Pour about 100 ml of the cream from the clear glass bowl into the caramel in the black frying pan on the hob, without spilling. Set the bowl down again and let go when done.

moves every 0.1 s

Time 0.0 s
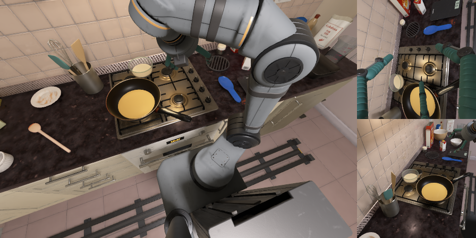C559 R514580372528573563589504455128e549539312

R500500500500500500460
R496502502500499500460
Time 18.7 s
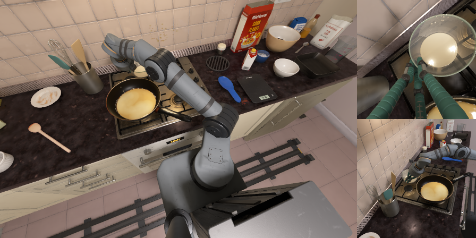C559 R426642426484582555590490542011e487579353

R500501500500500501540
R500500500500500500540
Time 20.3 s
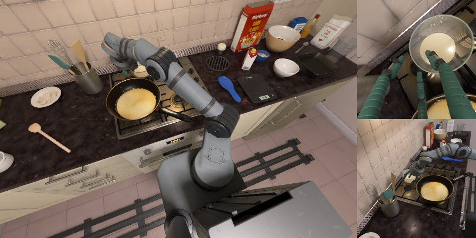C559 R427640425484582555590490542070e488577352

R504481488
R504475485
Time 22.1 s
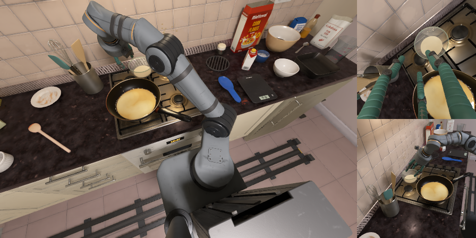C559 R430613413484582555590490542070e493562344

hold
hold
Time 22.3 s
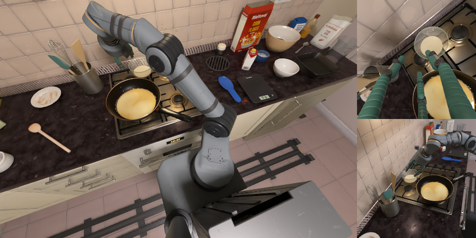C559 R430613413484582555590490542070e493562344

hold
hold
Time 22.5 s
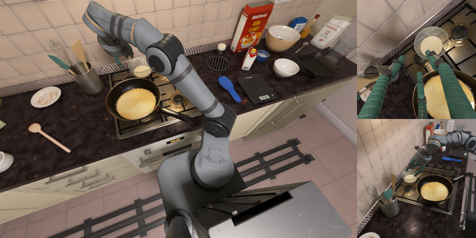C559 R430613413484582555590490542070e493562344

hold
hold
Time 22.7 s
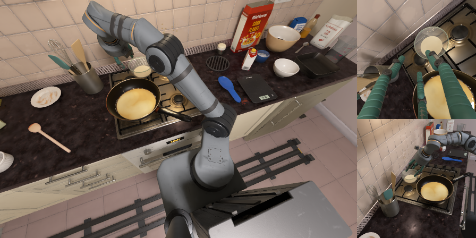C559 R430613413484582555590490542070e493562344

done
